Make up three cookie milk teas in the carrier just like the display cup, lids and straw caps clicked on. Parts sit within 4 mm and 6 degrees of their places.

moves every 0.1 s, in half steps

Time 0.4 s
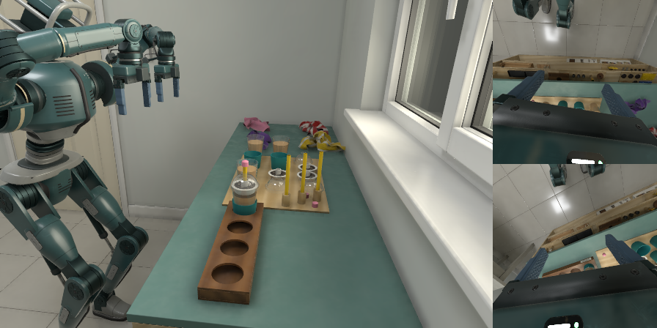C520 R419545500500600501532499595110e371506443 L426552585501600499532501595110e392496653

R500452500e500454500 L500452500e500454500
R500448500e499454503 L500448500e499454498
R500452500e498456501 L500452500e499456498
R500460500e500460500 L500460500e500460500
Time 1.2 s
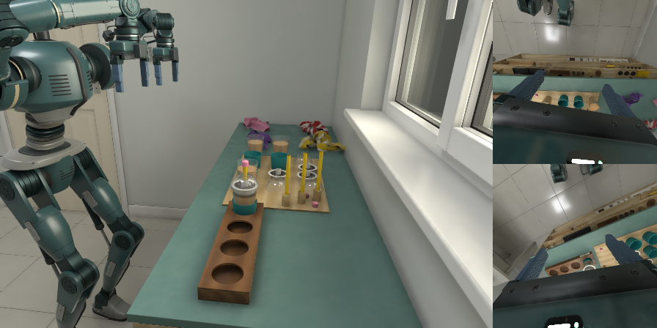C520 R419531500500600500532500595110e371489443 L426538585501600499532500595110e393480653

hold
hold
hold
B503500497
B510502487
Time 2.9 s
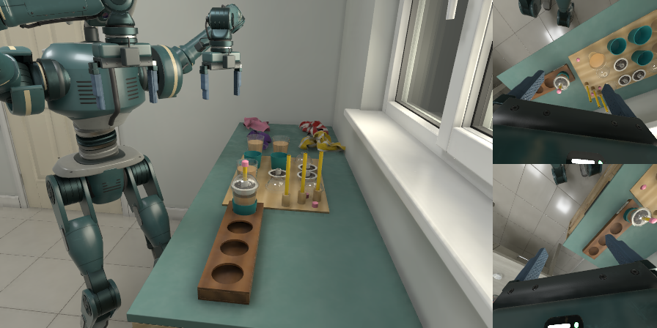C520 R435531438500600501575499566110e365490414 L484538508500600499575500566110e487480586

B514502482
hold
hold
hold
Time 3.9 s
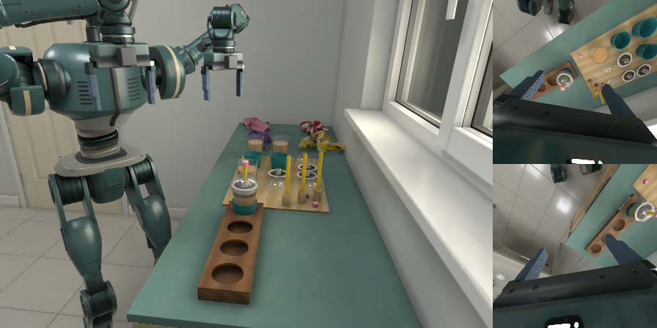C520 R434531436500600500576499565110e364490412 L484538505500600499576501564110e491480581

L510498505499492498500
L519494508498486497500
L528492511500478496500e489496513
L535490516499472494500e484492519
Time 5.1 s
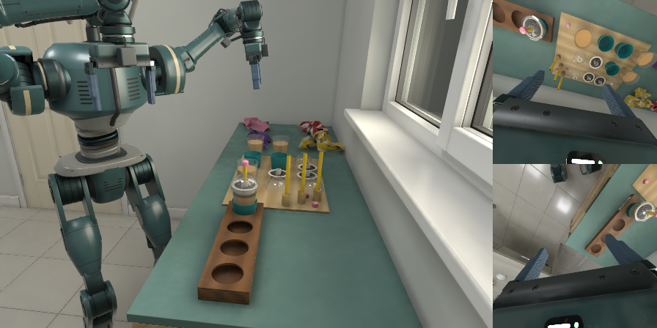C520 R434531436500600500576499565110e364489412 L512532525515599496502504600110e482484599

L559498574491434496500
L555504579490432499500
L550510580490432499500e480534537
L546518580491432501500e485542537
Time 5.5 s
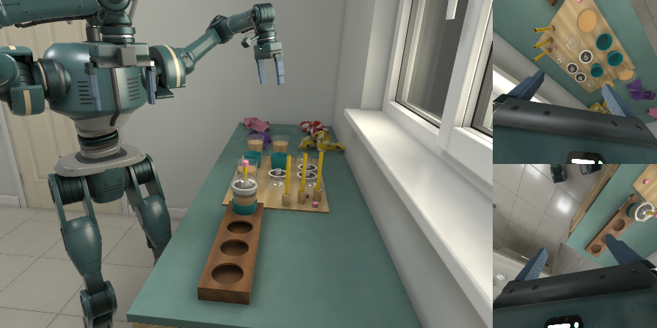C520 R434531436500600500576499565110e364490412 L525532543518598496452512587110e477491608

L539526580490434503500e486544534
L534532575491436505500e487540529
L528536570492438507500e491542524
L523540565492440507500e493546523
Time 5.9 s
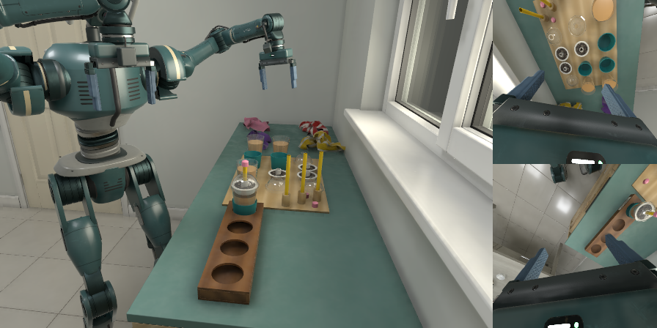C520 R434531436500600500576499565110e364490412 L532539559515599497416514553110e474501615

L519544559495444508500e495546519
L518546552496448509500e499546514
L513548546498452508500e500544512
L510546536498456508500e501536506
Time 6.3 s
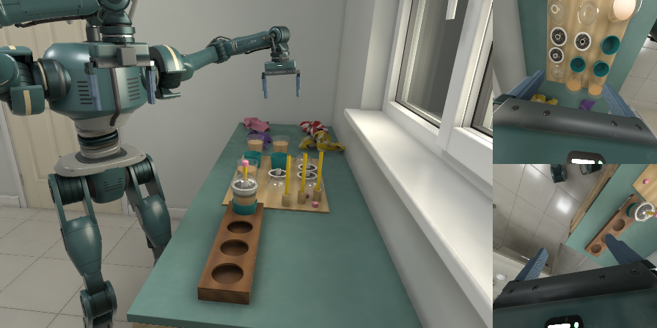C520 R434531436500600500576499565110e364489412 L536549571510600497402510515110e473511618

L507544531500458507500e501536506
L507540526500464507500e505532501
L505536520500470507500e506524499
L503534517501472506500e504524500
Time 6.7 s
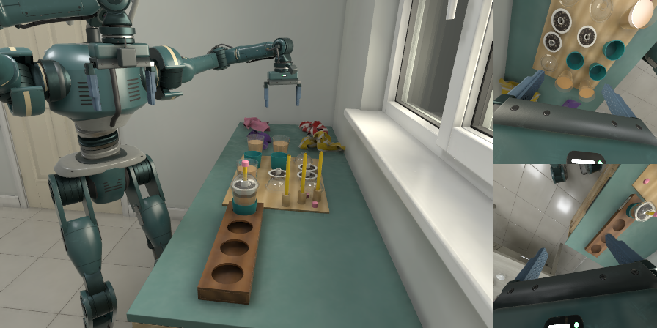C520 R434531436500600500576499565110e364490413 L538559577504600499401503486110e474518619

L503528512500476504500e504520500
L501522509500482504500e504520500
L501518506502486503500e504516500
L500512504501492502500e503508498
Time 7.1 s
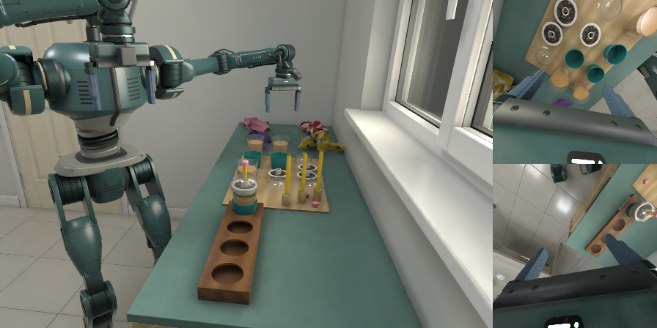C520 R434531436500600500576500565110e364489412 L538564579500600500404500471110e475522619

L501506502501496502500
hold
L500500500
hold
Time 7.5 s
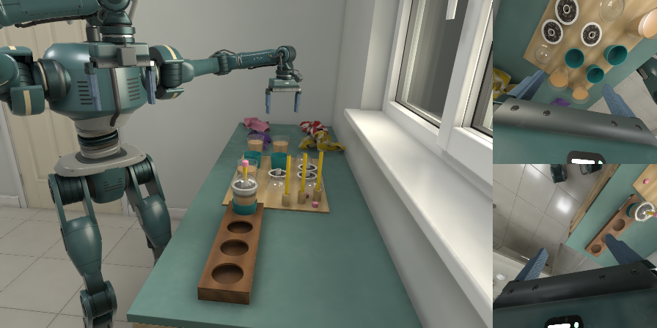C520 R434531436500600500576499565110e364490412 L538565579500600500405500469110e475522619

L500500500
R498500501 L500502500500500500482
R488500503 L500512500
R473500505 L500524500
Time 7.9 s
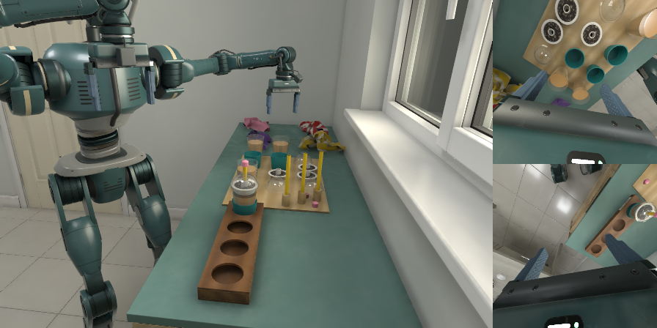C520 R433531436500600500576500565110e363490412 L538566579500600500405500469097e475522619

R453500507 L500544500
R439500511 L500564500
R437500512 L498582501
R446500511 L500590500499500498500e502504499
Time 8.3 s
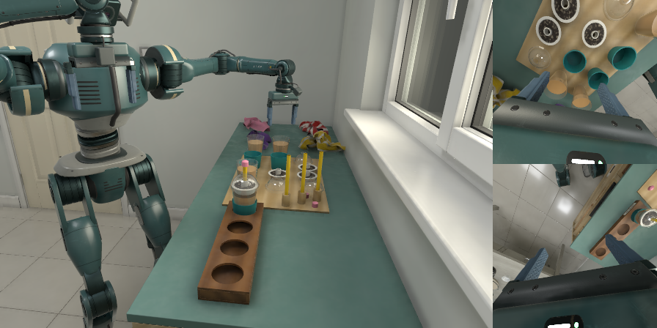C520 R423531438501600500576499565110e353490410 L538577579500600500405500469092e475522619

R462500507 L500590500e505506497
R475498506e478496499 L500580500e509508495
R488498503 L500566500
L500554500
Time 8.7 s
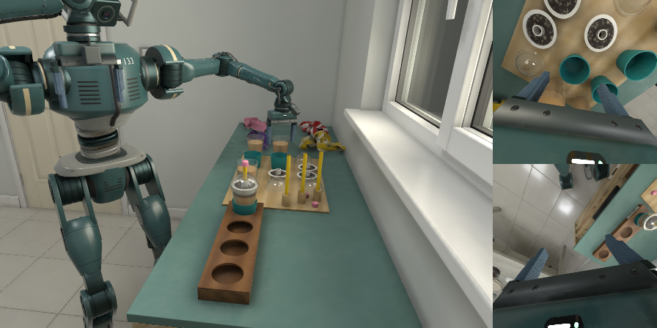C520 R415531439501600500576499565110e347490410 L538597579500600500405500470092e476523618

L501538502
L502522499
hold
L498502501
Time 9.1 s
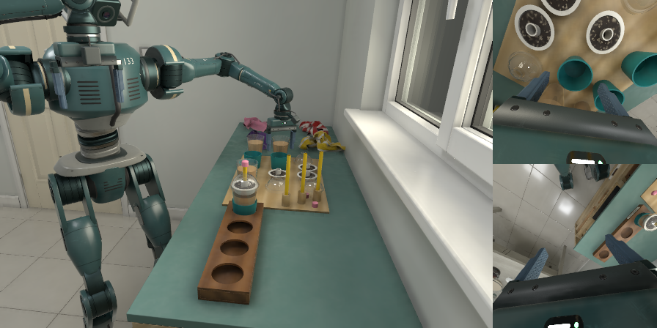C520 R415531439500600500576500565110e347491410 L538603579500600500405500470092e478523617

hold
L500500500
L500502500
L500514500
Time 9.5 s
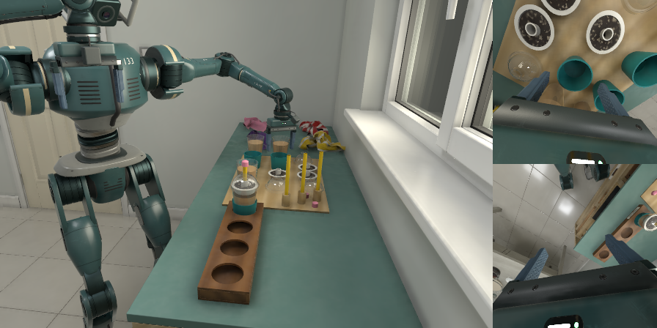C520 R415531439500600500576500565110e347491410 L538604579500600500405500470092e478523617

L500528500
L501540502
L501544502
L500536500
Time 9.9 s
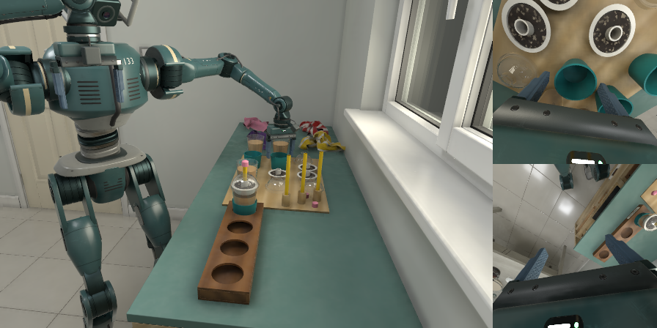C520 R415531439500600500576500565110e347491410 L538613580500600500405500470092e481523615

L500524500
L499512498
hold
hold
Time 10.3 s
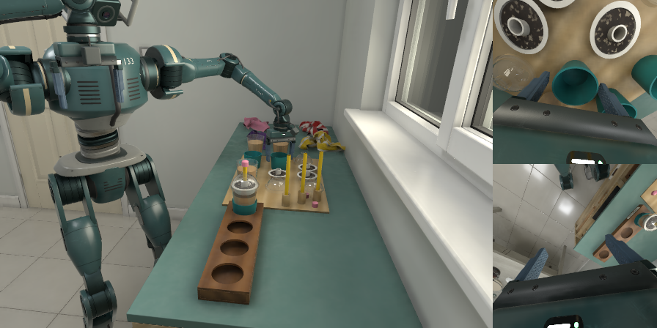C520 R415531439500600500576500565110e347491410 L538615579500600500405500470092e482523614

L500498500500498500466
hold
hold
hold
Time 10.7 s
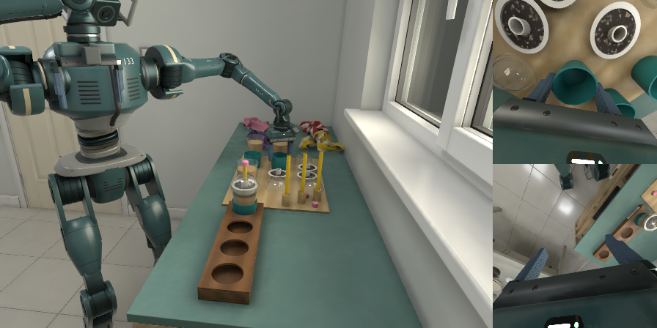C520 R415531439500600500576500565110e347491410 L538615579500600500405500469073e482523614

hold
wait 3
L500488500
L500472496
L495452480500502500500e484502512
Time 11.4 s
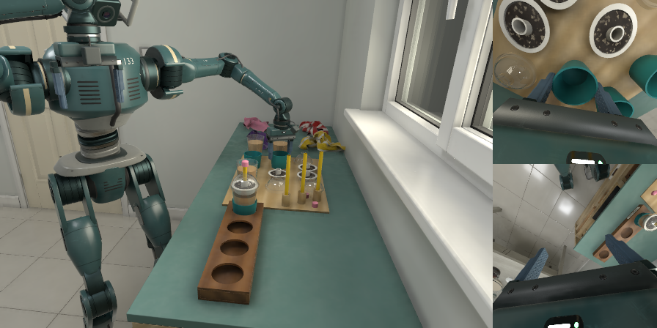C520 R415531439500600500576500565110e347491410 L538612579500600500405500469073e481523615

L489438462500504500500e486506511
L480440440500506500500
L475448419500508500500
L472454412501510502500
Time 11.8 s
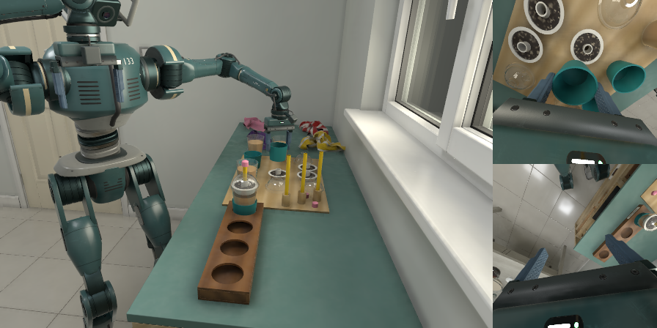C520 R415531439500600500576500565110e347491410 L534599566501600500404501473073e480524615

L471456410501510502500
L472456407500510500500
L473456409500510500500
L473456409498508501500
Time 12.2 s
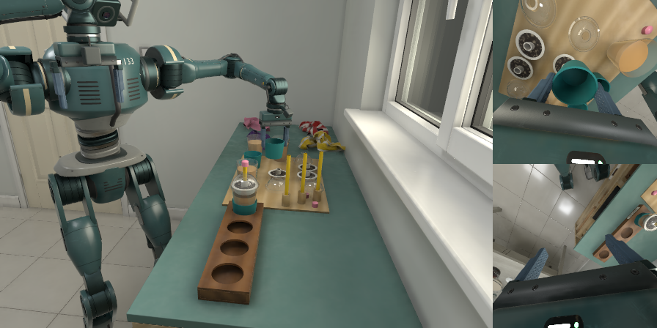C520 R415531439500600500576500565110e347491410 L528589546501600500402501480073e487524609

L471458410498508501500
L470458408500510500500
L472458407500510500500
L471458405500510500500
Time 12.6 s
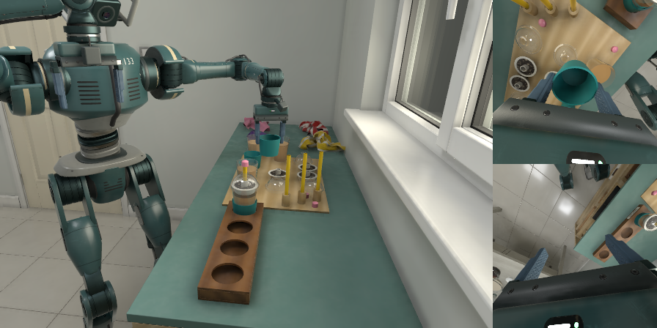C520 R415531439500600500576500565110e347491410 L522579526501600500401501487073e497525597

L472460407500508500500
Re500500500 L471460410500508500500e541490421
L471462410500510500500
L472460407500510500500
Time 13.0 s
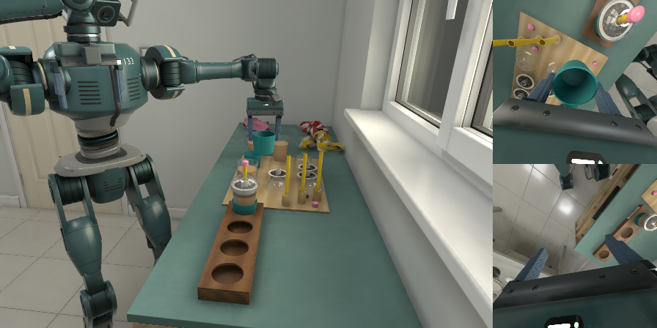C520 R415531439500600500576500565110e347491410 L515570506501600500400501494073e507524580

L471462405498510501500
L471468405498510501500
L470476404500510500500
L471488401500510500500
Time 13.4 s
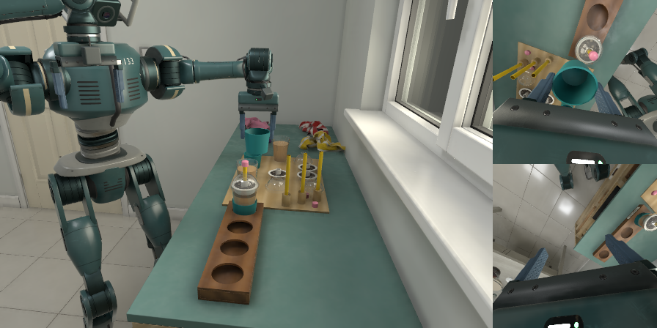C520 R415531439500600500576500565110e347491410 L508563484500600500400500502073e511521558

L470498399500510500500e499488401
L470508404499508498500e492492405
L471518405497508499500e487502412
L477544423498508501500e487516431
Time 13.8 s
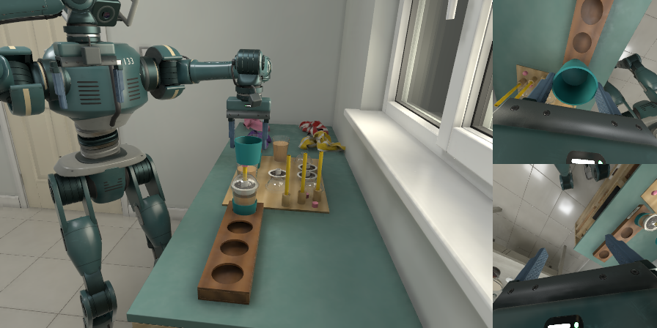C520 R415531439500600500576500565110e347491410 L502565463500600500400500509073e510520537

L482566443500506500500e488526449
L488568461499504498500e490528464
L492556472e492524475
R500500500 L496538481498502501500
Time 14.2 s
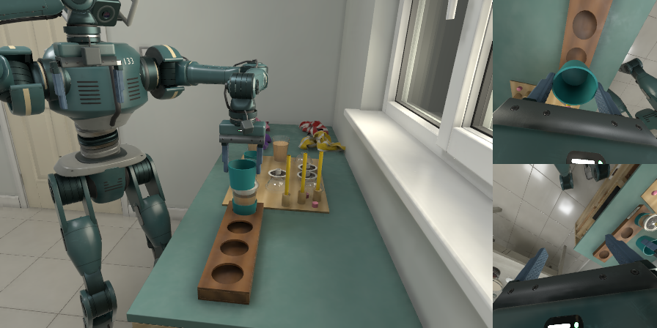C520 R415531439500600500576500564110e347491410 L498578453500600500401500512073e507525527

L497524488
L500512496
hold
hold
hold
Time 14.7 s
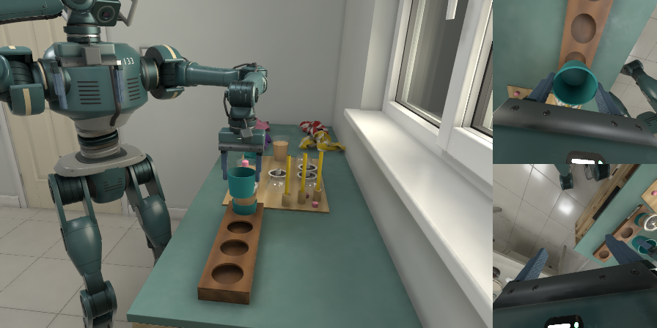C520 R415531439500600500576500565110e347491410 L498581451500600500401500513073e507527526

hold
L499512503
L498528504
L496550505
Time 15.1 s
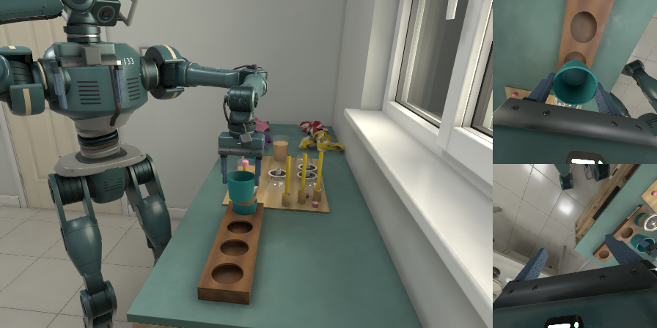C520 R415531439500600500576500565110e347491410 L498585451500600500401500513073e507528526

L498568504
L499576503
L500574500
L500566500
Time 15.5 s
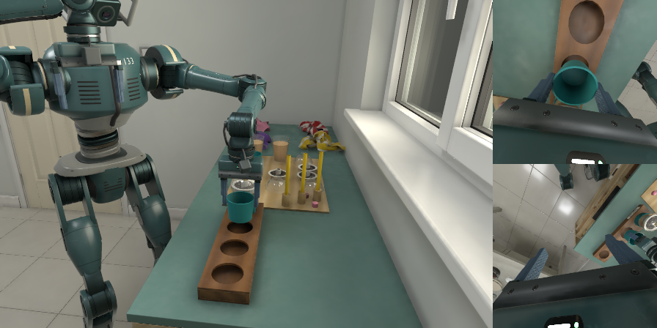C520 R415531439500600500576500565110e347491410 L498600452500600500401500512073e506536526

L500556500
L500544500
L498536501
L500524500
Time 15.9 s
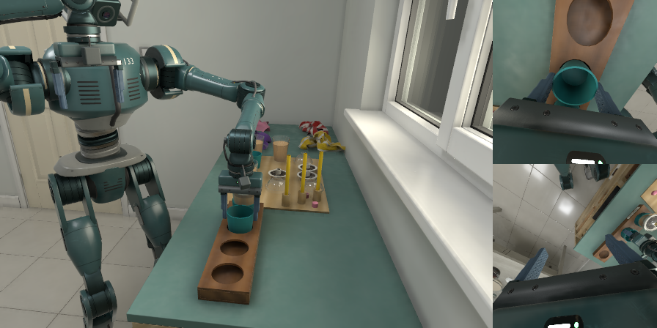C520 R415531439500600500576500565110e347491410 L497611452500600500401500513073e505540525

L500516500
hold
L500502500
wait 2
L500506500
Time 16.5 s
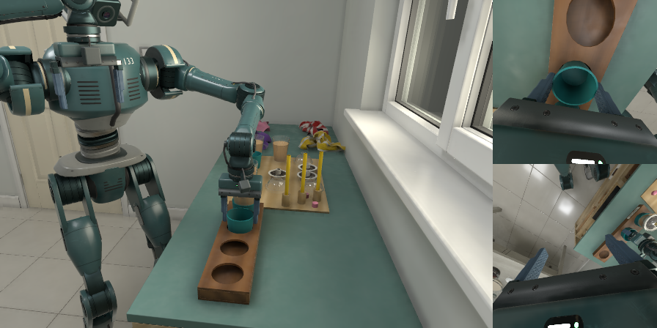C520 R415531439500600500576500565110e347491410 L498613452500600500401500513073e505542525

L499510503
L499510503
L500508500500500500515
L500506500
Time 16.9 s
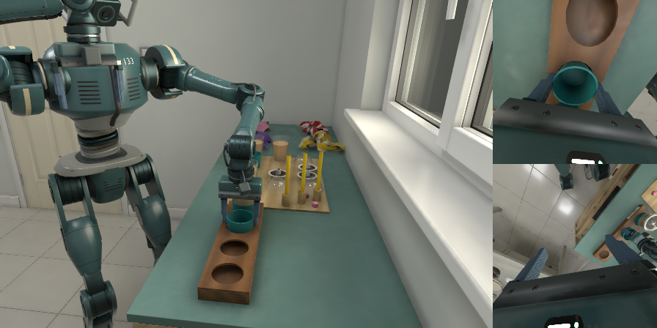C520 R415531439500600500576500565110e347491410 L498614452500600500401500513073e504542525

L500504500
hold
hold
hold
hold
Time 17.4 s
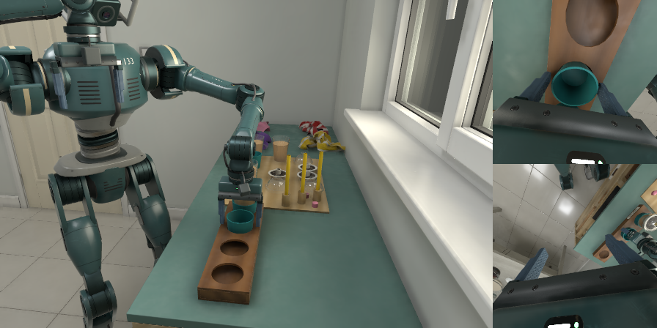C520 R415531439500600500576500565110e347491410 L498615452500600500401500513088e504543525

L500486500
L501468502
L501444506
L505424516500502500500
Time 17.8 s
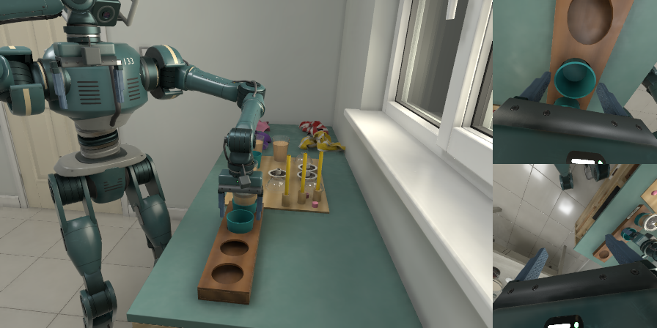C520 R415531439500600500576500565110e347491410 L498608453500600500401500513088e506539527

L509414534500504500500
L516412553502506499507
L518422569503508501500
L522434580501508502500
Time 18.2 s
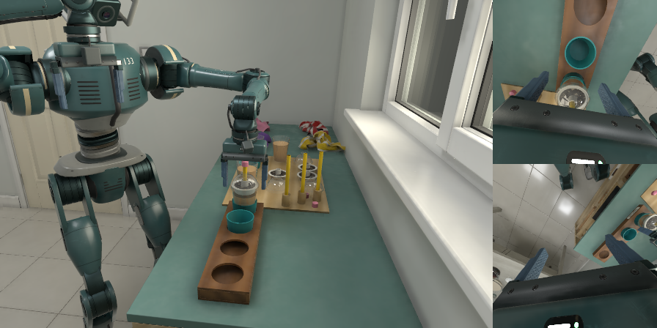C520 R415531439500600500576500565110e347491410 L501589464501600500401501517095e510531538

L527460591500508500500e513472595
L529484602500510500500
L528498605501512502500
L529502606501510502500
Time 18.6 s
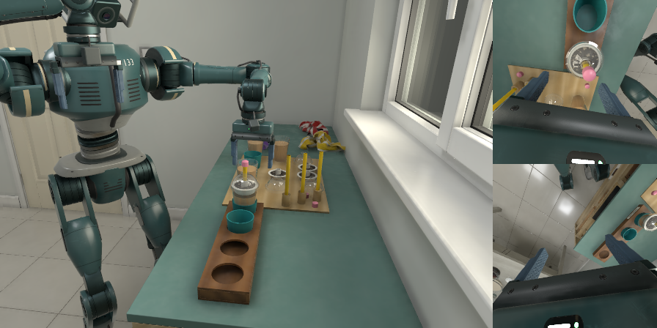C520 R415531439500600500576500565110e347491410 L507584485501600499403501524095e511527561

L530506604503510501500
L530506604503510501500
L530506604501510502500
L530506604500510500500
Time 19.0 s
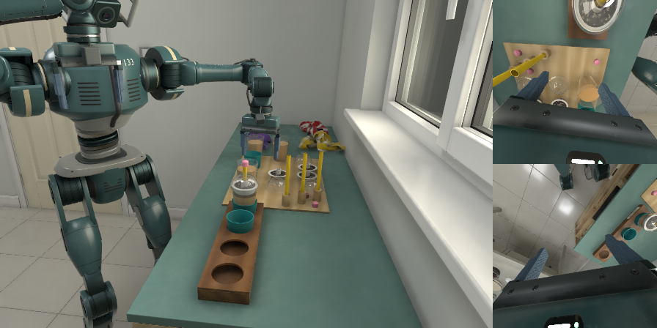C520 R415531439500600500576500565110e347491410 L514585508500600500405500532095e505527583

L530506604500510500500
L530506604500510500500
L530506604503510501500
L530506604503510501500
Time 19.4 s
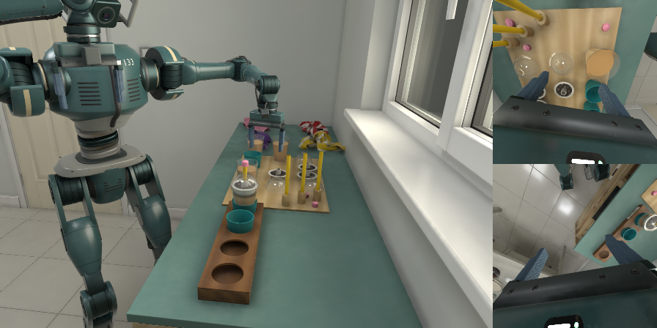C520 R415531439500600500576500565110e347491410 L520586531500600500408500539095e494526602

L531506605500510500500
L530506604500510500500
L529504602500512500500
L530504604500512500500e451496539
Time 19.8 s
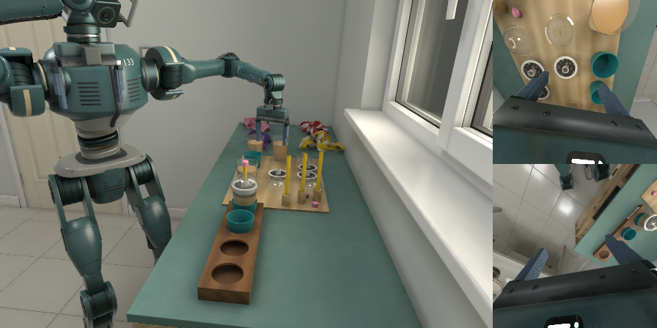C520 R415531439500600500576500565110e347491410 L527587555500600500412500547095e482523614

L529506606502510499500e452498533
L530506604502510499500e458498527
L531506605500510500500e464500522
L531506603500510500500
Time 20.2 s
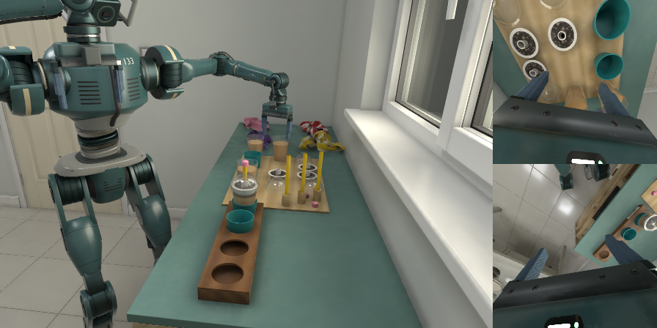C520 R415531439500600500576500565110e347491410 L534589578500600500416500554095e472523621

L529506599500510500500
L527504596502510499500
L521504578502508499500
L518504561500506500500e497506502
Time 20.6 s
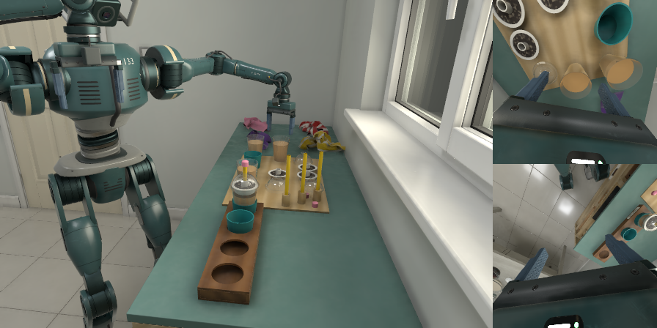C520 R415531439500600500576500565110e347491410 L539590598500600500420500559095e469522622

L514502543500504500500
L509500527502504499500
L504500514
hold
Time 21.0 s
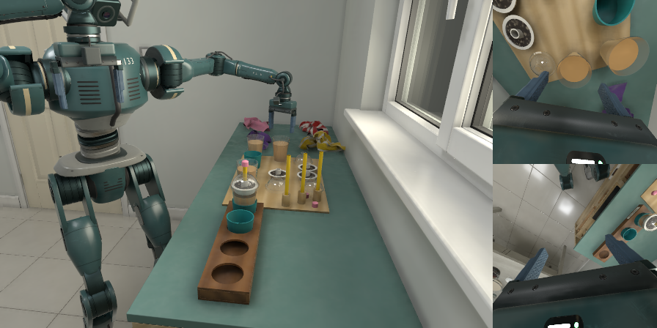C520 R415531439500600500576500565110e347491410 L542590605500600500421500562095e469523622

hold
hold
L501510497
L500522496
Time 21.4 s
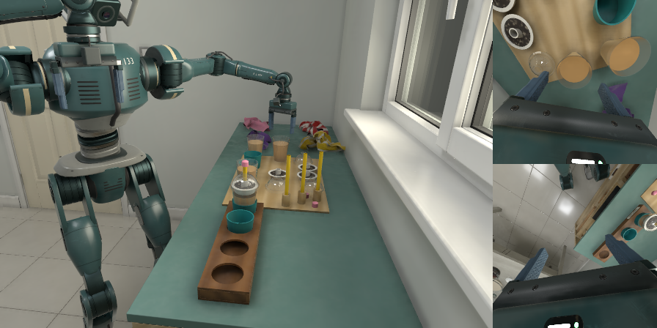C520 R415531439500600500576500565110e347491410 L542592605501600500421500562095e469523622

L500536496
L501546497
L501544497
L499536498
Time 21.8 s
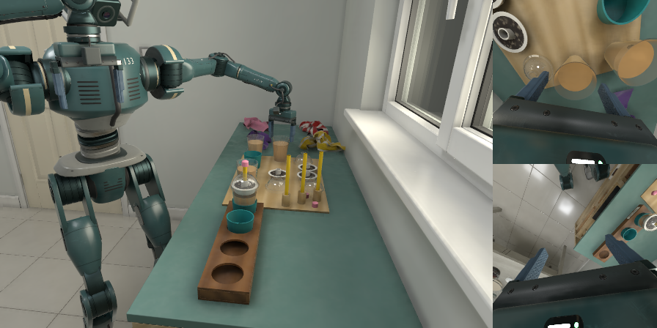C520 R415531439500600500576500565110e347491410 L542601604500600500421500562095e471523621

L500526500
L500516500
L500508500e501510502
Le498508501
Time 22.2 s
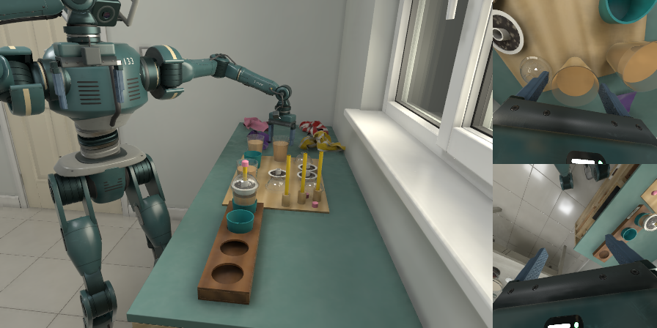C520 R415531439500600500576500565110e347491410 L542604604501600500421500562095e472525621

hold
L500500500500498500468
L500500500
hold
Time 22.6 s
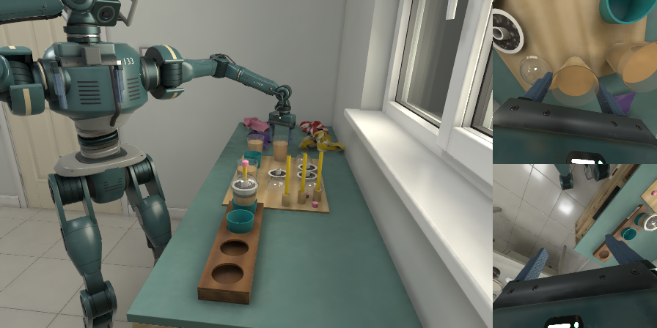C520 R415531439500600500576500565110e347491410 L542604604501600500421500561077e472525621

hold
hold
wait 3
L499486498
L498470492
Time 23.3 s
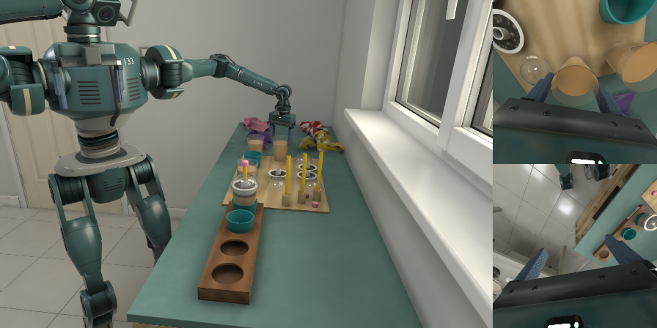C520 R415531439500600500576500565110e347491410 L542603604500600500421500561077e472524621

L492452472500498500500
L485442448500496500500
L478448425500494500500
L473458409500490500500e502500499
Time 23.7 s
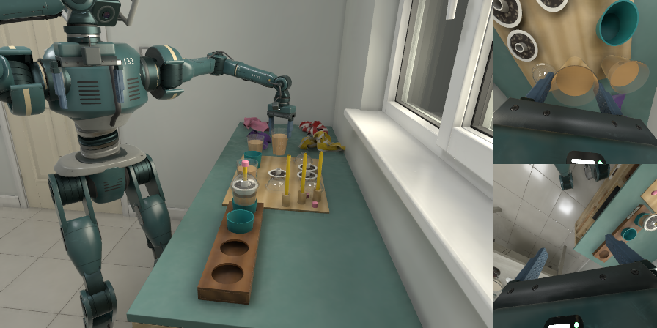C520 R415531439500600500576500565110e347491410 L538592594501600501419500559076e470522622

L471460401498490501500e512504493
L472460400498490501500e520506490
L471460401500490500500
L472460400500492500500
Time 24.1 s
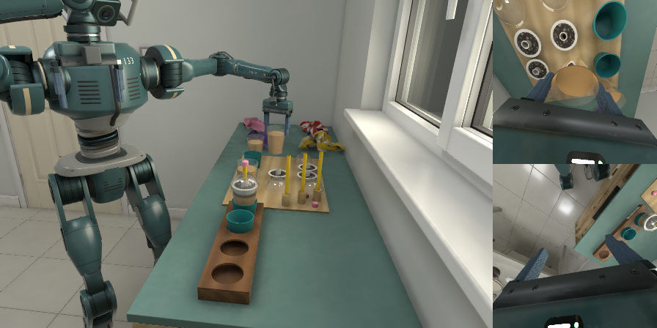C520 R415531439500600500576500565110e347490410 L532583572501600500414500552076e474523619

L471462401498492501500
L472462400498490501500
L471460401500490500500
L471460401500490500500
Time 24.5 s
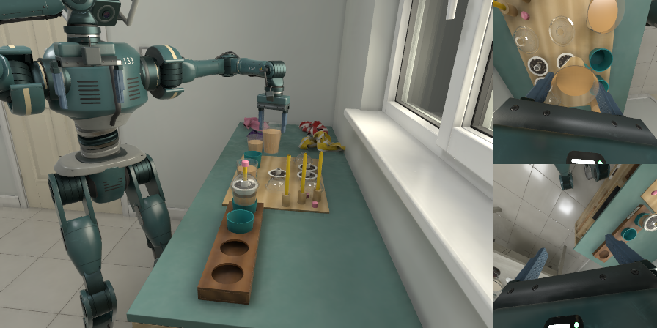C520 R415531439500600500576500565110e347490410 L526575550500600500411500546076e484523612

L472460403500490500500
L472460400500490500500
L472462400500490500500
L472462403498490501500
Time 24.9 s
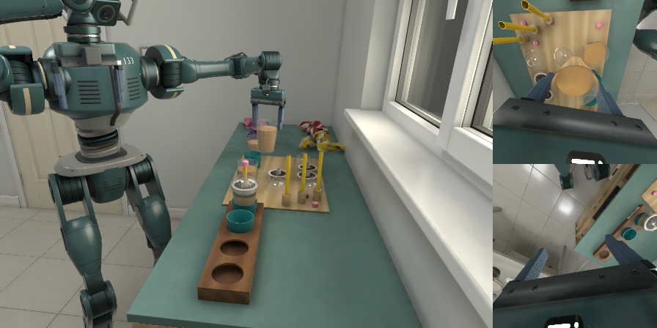C520 R415531439500600500576500565110e347490410 L519567528500600501408500539076e497524598

L471460401498490501500
L471460401500490500500
L471460401499492498500e538486405
L472462403499492498500e531480404
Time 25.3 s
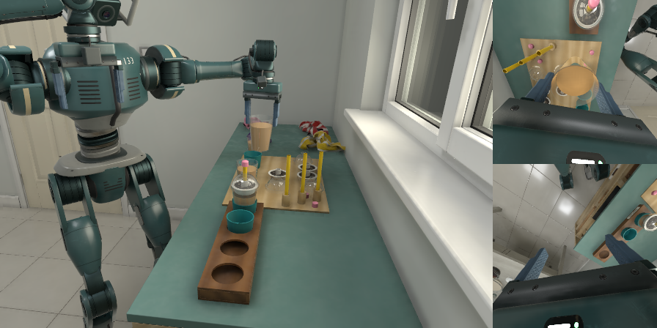C520 R415531439500600500576500565110e347490410 L513558506500600500405500532076e507523578

L473464402500490500500e525482401
L471470398498490501500e517484396
L470482396497490499500e508482402
L469492397499490498500e500470402
